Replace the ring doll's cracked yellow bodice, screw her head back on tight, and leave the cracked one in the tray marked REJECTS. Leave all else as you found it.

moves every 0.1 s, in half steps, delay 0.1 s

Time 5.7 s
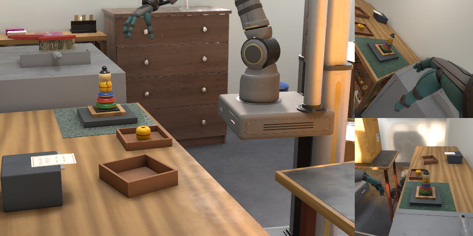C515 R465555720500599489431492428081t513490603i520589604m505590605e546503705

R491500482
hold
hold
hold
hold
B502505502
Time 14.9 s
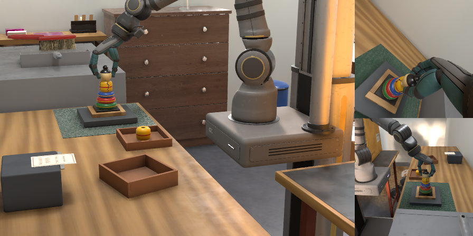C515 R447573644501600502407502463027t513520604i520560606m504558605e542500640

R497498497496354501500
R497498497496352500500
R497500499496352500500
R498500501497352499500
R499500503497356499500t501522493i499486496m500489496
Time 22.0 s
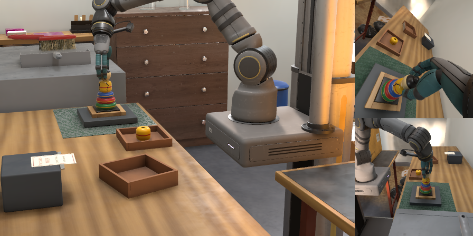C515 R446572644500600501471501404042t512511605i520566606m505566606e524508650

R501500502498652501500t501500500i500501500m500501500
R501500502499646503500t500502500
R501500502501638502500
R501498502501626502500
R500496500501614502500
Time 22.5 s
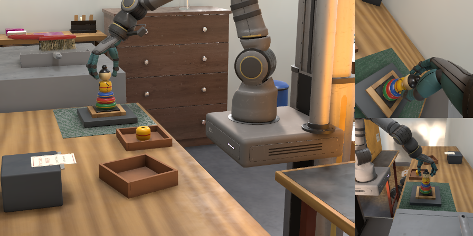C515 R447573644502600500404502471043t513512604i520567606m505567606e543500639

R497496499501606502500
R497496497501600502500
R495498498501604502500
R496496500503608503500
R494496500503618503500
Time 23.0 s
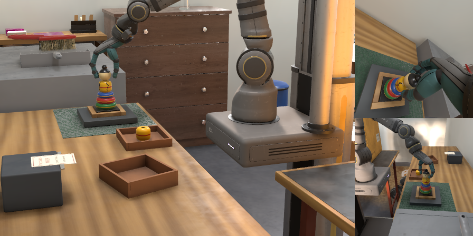C515 R447573643502600498409503541043t513512604i520567606m505567606e545499636

R493494503505632502500
R494496502505644502500
R494496502504650500500
R498498501506652500500
R498498501504652499500
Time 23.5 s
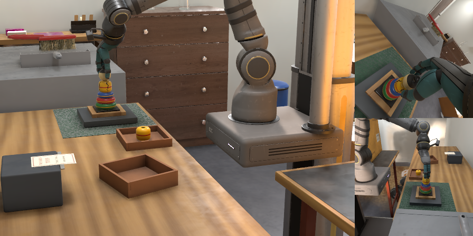C515 R446572644500600498481502598043t513512604i520567606m505567606e529504634

R500500500504638499500
R502500499503612497500
R502500499503578497500t500505500i500494500m500495500
R502500499501546497500
Ri500494500m500495500
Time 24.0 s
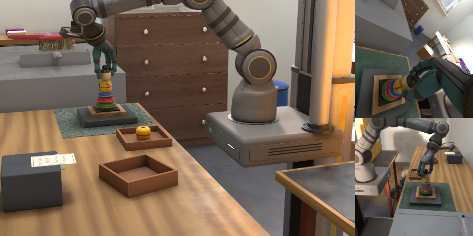C515 R447572644500600500551500586036t513515604i520563606m505564606e512515631

R500500500500510500500t500504500i500493500m500494500
Rt500504500i500498500m500495500
Rt500499500m500497500
Rt500506499i499495499m500497499
Rt501513497i499491497m500494497
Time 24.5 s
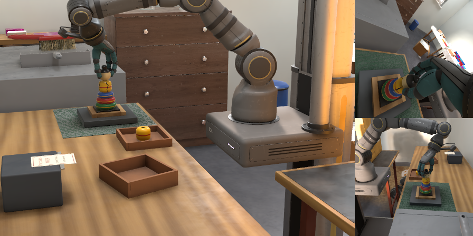C515 R447572644500600500555500584032t513516605i520560606m505560606e512516631

R500500500500496500500t501514497i499491498
R500500500500472500500m500495498
R500498500500442500500t501514497i499491498m500494498
R500498500500404500500t501515497
R500498500500378500500
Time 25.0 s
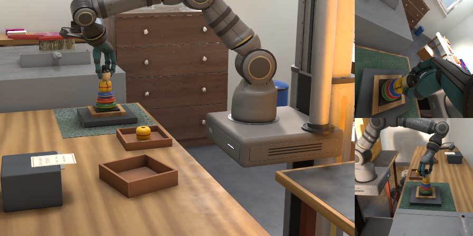C515 R446572644500600500533500594029t513518604i520559605m505559605e517512631

R500498500500360500500m500493498
R500498500500352500500t501517496i499489498m500492498
R502500499502350499500t501519495i499489497m499491497
R502500499500350500500
R501500497500362500500i498489497
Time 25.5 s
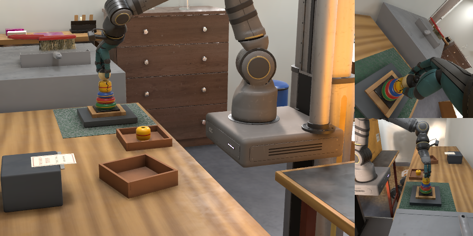C515 R447572644501600500439501579029t513518604i521559605m505559605e538501635

R499500498500376500500t502519495
R500500500501388502500
R499500503499396503500
R498500505499400503500
R497500503499402503500
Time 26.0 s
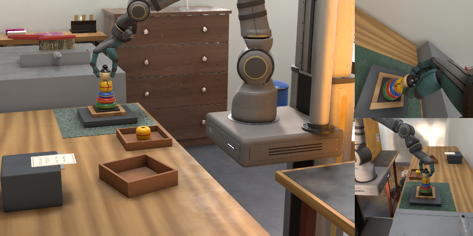C515 R447572644501600501401501512028t513518604i520559605m504559605e547499637

R496500501498392501500
R496500500496380501500
R496498500496366501500
R495498498494356502500e410534555
R497498497496350501500
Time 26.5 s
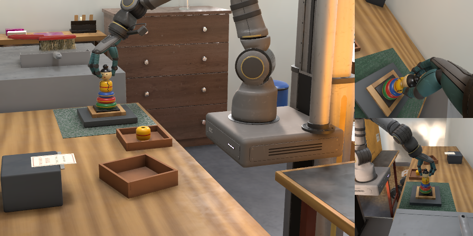C515 R447572644501600502423502436028t513518604i520559605m504559605e537502642

R497498499496348500500
R498498501496348500500
R498500501497348497500t500517496i499490498m501493499
R501500502497370497500t500508498i500495499m500497499
R500500500497400497500t500499500i499500500m500500499
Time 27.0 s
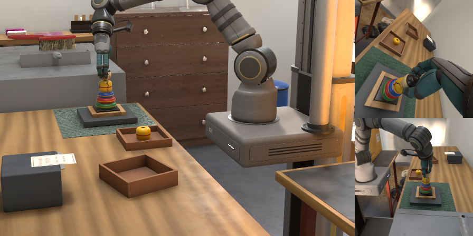C515 R446572644499600501515501401029t513518604i520559606m505559605e515515652

R500500500497456499500t500499500i500501500m499501499
R500500500499512498500t500499500i500502500m500502500
R500498500499568498500t500499500i500502500m500503500
R500498500500610500500t500497500i500504500m500504500
R502498499500634500500t500495500i500506500m500505500
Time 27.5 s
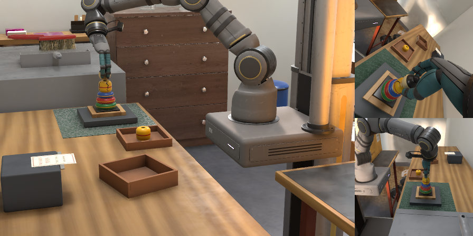C515 R446572644500600500508500400035t513514604i520562606m505562605e516514652

R503498501500646500500t500497500
R501498502500650500500m501503501
R501500502500652500500i500501500
R501498502501644502500
R501500502501636502500
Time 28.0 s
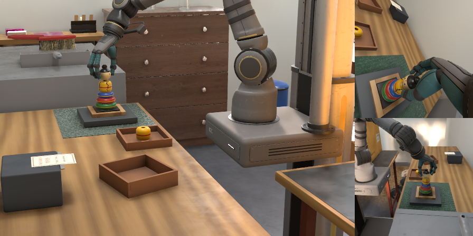C515 R447572644501600501420502441043t513511604i520567606m505567605e537502642

R501498502501626502500
R499498498501614502500
R497496497501604504500
R497496497501600504500
R495496498501604504500
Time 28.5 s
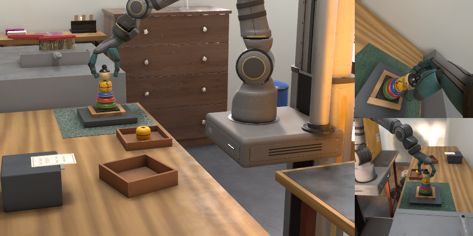C515 R447572644502600500401502516043t513511604i520567606m505567606e547499637

R496496500501610504500
R494496502503620503500
R494496502505632502500
R493496503504642500500
R494496502504650500500
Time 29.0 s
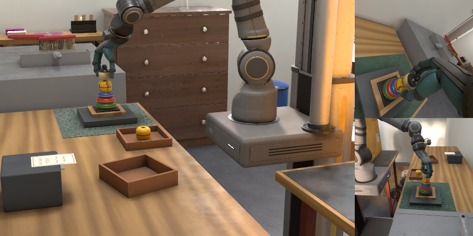C515 R447572644500600498445502583043t513511604i520567606m505567606e538501635

R496498501504652500500
R500500500504652499500
R500500500504636499500
R502500499503608497500
R501500497503574497500t499505500i500495500m500495500
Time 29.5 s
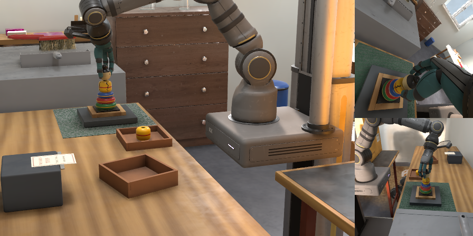C515 R446572644499600499537501593043t513511604i520567606m505567606e516512631

R502500499501544497500
R500500500t500505500i500494500m500494500
Rt500504500i500494500m500494500
Rt500504500i500498500m500494500
Rt500501500m500499499
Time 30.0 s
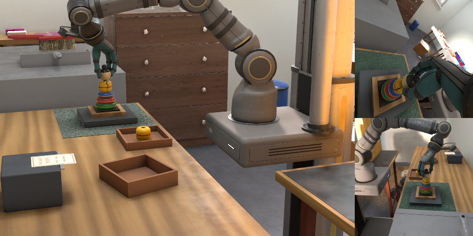C515 R447572644500600500555500584031t513516605i520561606m505559606e512516631

Rt501506499i499495499m500497499
Rt501514497i499491498m500494497
R500500500500496500500t501519495i499489497m499491497
R500500500500470500500
R500498500500438500500t501519495i499489497m500490497e544462508
R500498500500402500500m500491497
R500498500500376500500
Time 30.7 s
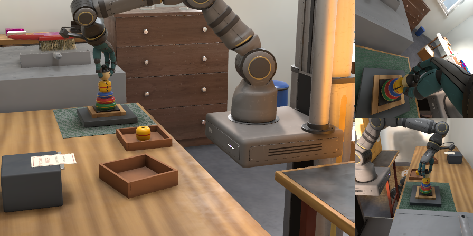C515 R446572644500600500531500595028t512518604i521559605m505558605e517512632

R500498500500358500500
R500498500500352500500
R502498499500350500500
R501498497500352500500
R501500497501364502500
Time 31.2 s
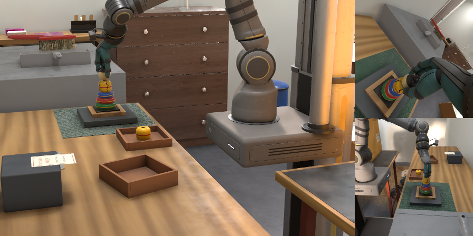C515 R447572644501600499437501578028t512518604i521559605m505558605e539501635

R499500498501378502500
R498500501499388503500
R499500503499396503500
R497500503499400503500
R497500503499402503500
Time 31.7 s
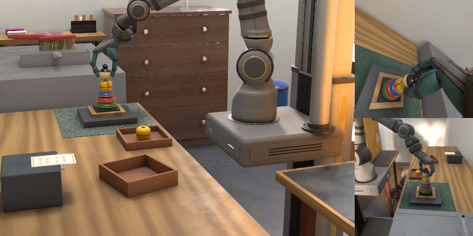C515 R447572644501600500401501510028t512519604i521559605m505558605e547499637

R496500501498392501500
R496500500498378501500
R495498498496364501500
R495498498496354501500
R497498497494350500500
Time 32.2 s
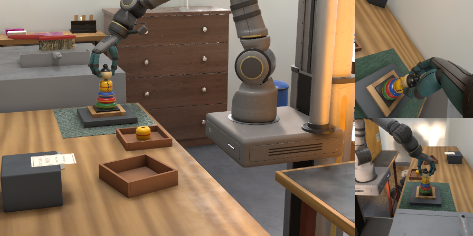C515 R447572644501600502425502434028t512518604i521559605m505558605e536502643

R497498499496348500500
R498498501496348500500t503519495
R498500501497350499500t502516496i498490498m500493498
R500500500497372497500t501507499i499496499m500497499
R500500500499404496500t499500500i500501500m500501500
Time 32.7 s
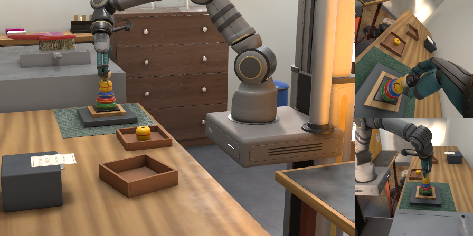C515 R446571644499600501516501401029t513518604i520560605m505558605e515515651

R500500500499460496500t499499500m500501500
R500498500499518498500t499499500i500502500m500502500
R502498499500574500500t499498500i500502500m500502500
R503498501500612500500t500496500i500504500m500505500
R502498499500636500500t500495500i500505500m500506500
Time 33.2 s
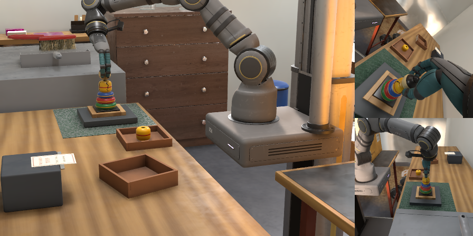C515 R446571644500600501506501400035t512514605i521563605m505562605e517514651

R501500502498646501500t501496500
R501500502498650501500t501499500
R501500502498652501500
R501498502500644500500t500501500
R501498502501636502500i499500500
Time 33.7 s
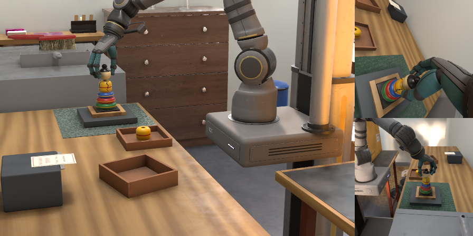C515 R447572644501600500418501442042t513512605i521567605m505567605e538502642

R500498500501624502500
R499498498501612504500
R497496497501604504500
R497496497501600502500
R495496498501604502500
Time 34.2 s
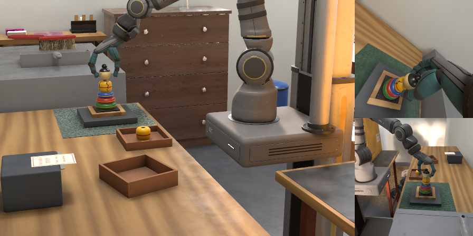C515 R447572644502600499401502517042t513512605i520567605m505567605e547499637

R494496500503610501500
R493496503505622502500
R493496503505634502500
R494496502505644502500
R496496501505650502500
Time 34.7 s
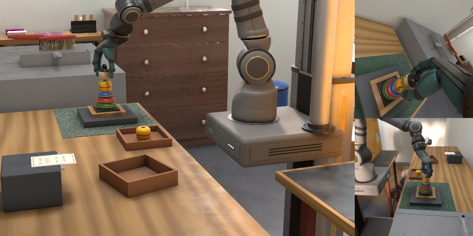C515 R447572644501600498446502584042t513512605i520567605m505567605e537501635

R498498501504652500500e378554486
R500498500504652499500
R500500500503634497500
R502500499503606497500t500501500m500499500
R502500499503570497500t500505500i500495500m500495500
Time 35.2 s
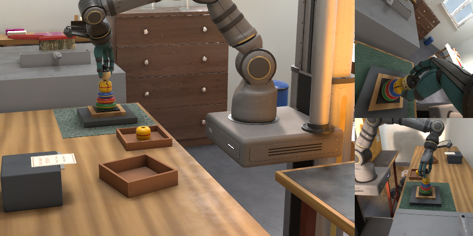C515 R446571644499600500539501592042t513512605i520567605m505566605e516513632

R502500499501540497500
R500500500499520498500t500505500i500495500m500495500
Rt500504500i500495500m500495500
Rt500504500i500498500m500495500
R500500500500500500500t500501500i500499500m500499500
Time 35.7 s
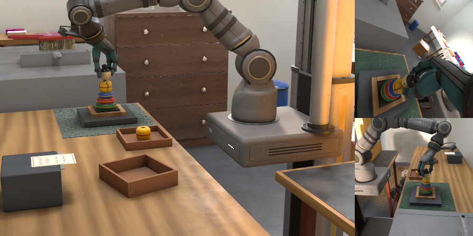C515 R447571644500600500555500584031t513517605i520561606m505560606e511516632

Rt501508498i500496499m500497498
Rt501515496i499493498m500494497
R500500500500492500500t502519495i499491498m500491497
R498500501500468500500i499491498
R500498500500436500500t501518495i499490498m500491497
R498498501500402500500
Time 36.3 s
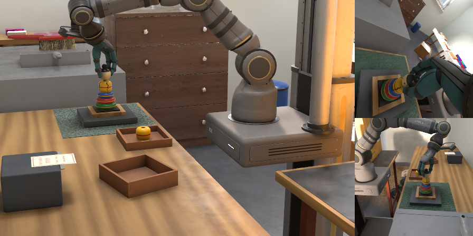C515 R447571644500600500543500590028t513519604i520560605m505560605e514514632

R500498500500380500500
R500500500500366500500m500491498
R500500500500362500500
R500500500500360500500
R500500500500362500500
